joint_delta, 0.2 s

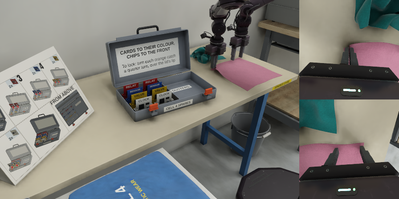R joints 75 0 -124 42 -56 14 136, 572 -76 22, 0 0 -100, 8 -100 0, 60. L joints 69 15 -101 52 -64 -6 132, 552 122 22, 0 0 -100, 8 -100 0, 2. Torso joints 883. Base. Camera -406 1101 638, 73 -44 -53, -52 -86 0

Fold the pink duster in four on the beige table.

R489492496481505504495500 L500500500500500500500498 B500500500
